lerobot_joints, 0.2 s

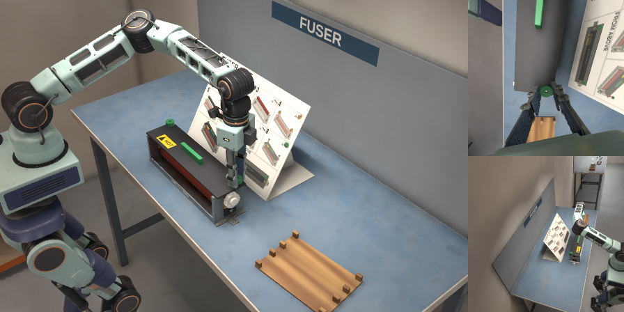R joints 2 67 -81 87 67 84 160, 419 -388 128, 0 1 -100, 92 40 0, 26. Torso joints 389. Base. Camera -201 -1255 1013, 46 65 -61, 81 -59 -2
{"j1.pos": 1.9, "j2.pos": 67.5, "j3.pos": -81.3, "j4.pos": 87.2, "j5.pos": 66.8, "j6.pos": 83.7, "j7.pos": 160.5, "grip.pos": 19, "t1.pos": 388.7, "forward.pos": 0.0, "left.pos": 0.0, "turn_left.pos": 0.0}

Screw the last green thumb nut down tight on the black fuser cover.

{"j1.pos": 1.9, "j2.pos": 67.5, "j3.pos": -81.3, "j4.pos": 87.2, "j5.pos": 66.8, "j6.pos": 83.7, "j7.pos": 160.5, "grip.pos": 30, "t1.pos": 388.7, "forward.pos": 0.1, "left.pos": -0.1, "turn_left.pos": 0.0}
